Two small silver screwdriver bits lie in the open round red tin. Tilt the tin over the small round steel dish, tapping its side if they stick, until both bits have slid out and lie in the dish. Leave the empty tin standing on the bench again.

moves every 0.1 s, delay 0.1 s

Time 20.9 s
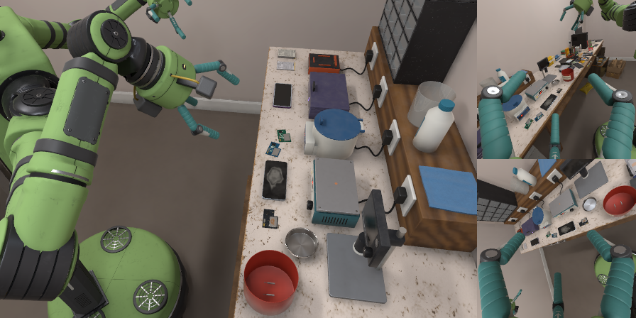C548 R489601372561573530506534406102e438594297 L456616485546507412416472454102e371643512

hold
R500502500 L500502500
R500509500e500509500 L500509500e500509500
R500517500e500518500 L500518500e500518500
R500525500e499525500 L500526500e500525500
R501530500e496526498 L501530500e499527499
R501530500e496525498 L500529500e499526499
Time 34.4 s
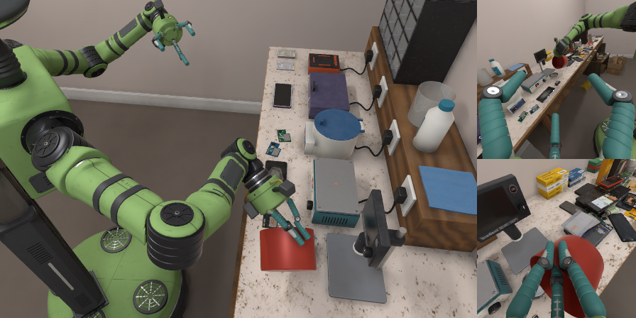C548 R532673345560552439451464421010e470626318 L456639485546507412416472454102e371666512

R490505477521503498500e463516463
R490506478522503498500e461518467
R490509478522503498500e458519469
R491511479522503498500e457520473
R492512480522503498500e458520478
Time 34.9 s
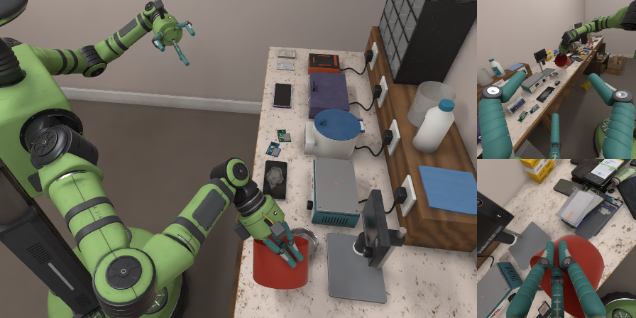C548 R527676334560568458446495416010e451634302 L456639485546507412416472454102e371666512

R492514482522503498500e458522482
R492517482522503498500e458523486
R493519484522503498500
R493521485522502499500
R494522487522502498500
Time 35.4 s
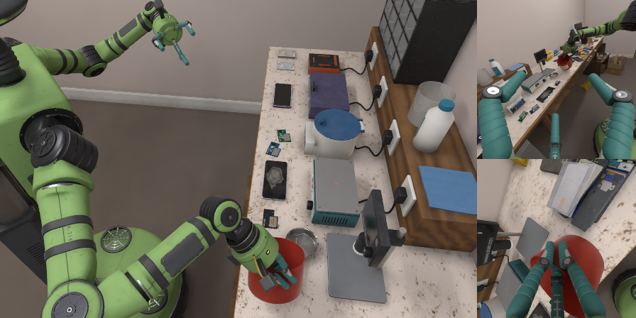C548 R524685326560578482443527423010e432644296 L456639485546507412416472454102e371665512

R494524487522503498500
R494527489522503498500e469521501
R495528491521503498500e474521503
R496529493517502499500e481518504
R497526496511501499500
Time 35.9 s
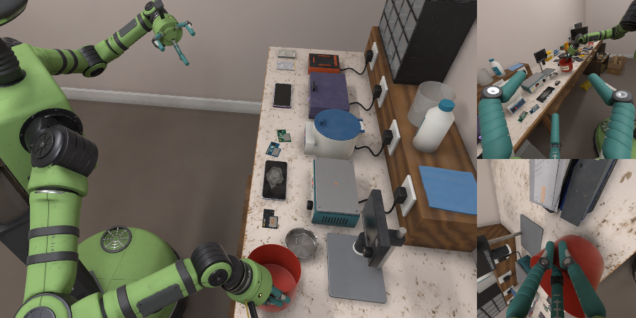C548 R521697321563578506441552439010e419653297 L456639485546507412416472454102e371666512

R498520498
R499514500502500500500
hold
hold
hold
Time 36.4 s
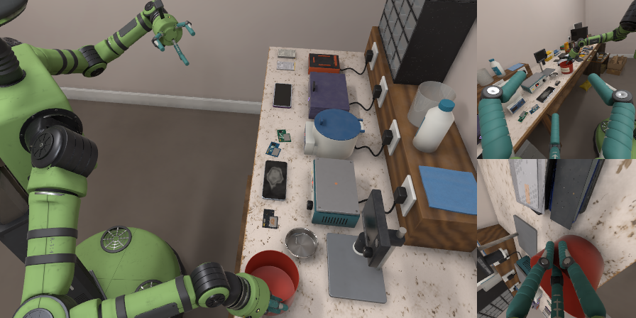C548 R521703321563577509441555442010e418655297 L456639485546507412416472454102e371665512

R500502500500500500540
R500502500500500500540
R500501500500500500540
R500500500500500499528
hold
hold
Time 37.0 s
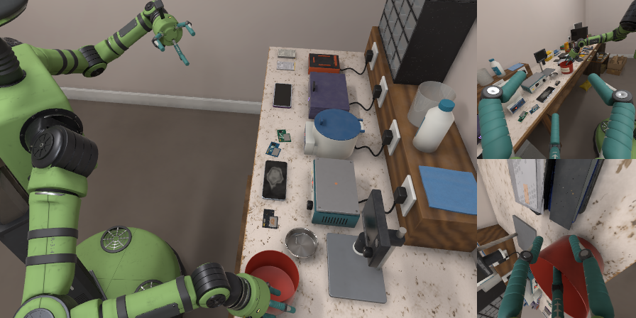C548 R521704321563577510441556442050e417655297 L456639485546507412416472454102e371665512

R500498500
R496490499
R491480498
R485466497
R481455497500500499508e482491496
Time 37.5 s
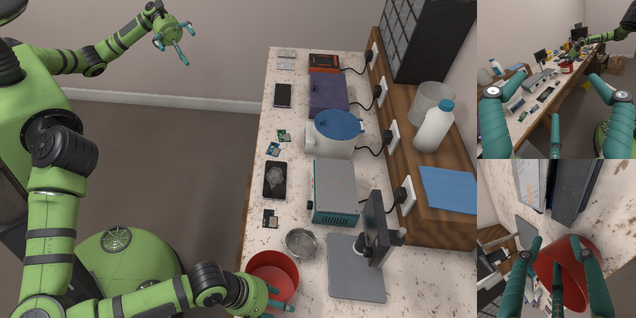C548 R519699320563577510441556442052e414653296 L456639485546507412416472454102e371665512

R481448497500500496500e478494498
R483446498501500492536e475498500
R486445498501500489500e476499501
R488447498502500488532e479500502
R492456499501500491500e487499501
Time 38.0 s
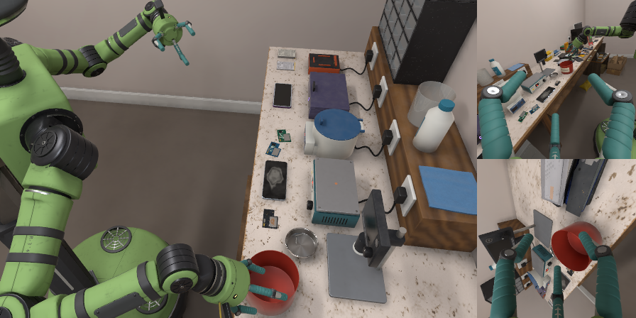C548 R511674319571569510447562442099e404652296 L456639485546507412416472454102e371666512

R496469499501500494500
R499483500
hold
hold
hold
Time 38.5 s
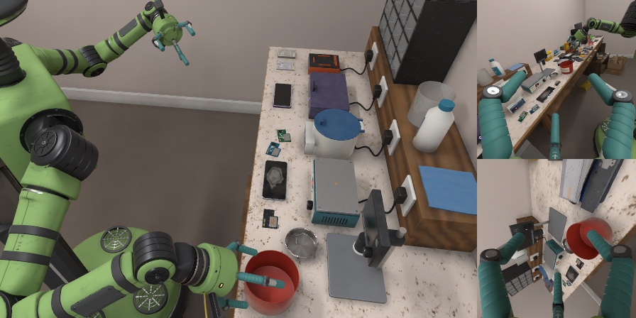C548 R509663319576564511452566443102e402651296 L456639485546507412416472454102e371665512

hold
R500500500
hold
hold
hold
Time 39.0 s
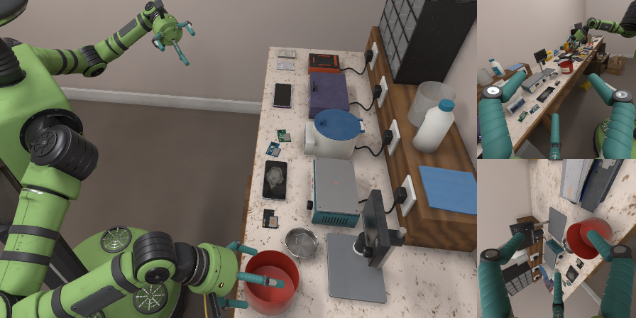C548 R509663319576564511452567443102e402651296 L456639485546507412416472454102e371665512

hold
hold
hold
hold
hold
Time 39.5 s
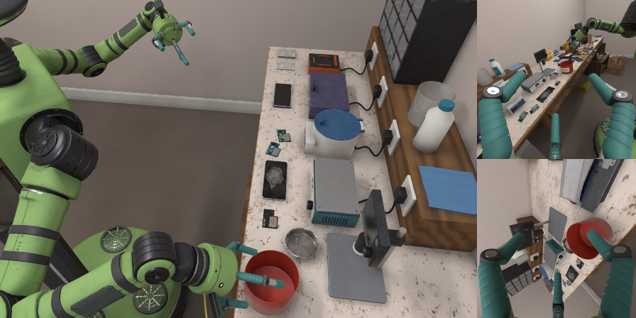C548 R509663319576564511452567443102e402651296 L456639485546507412416472454102e371665512

done
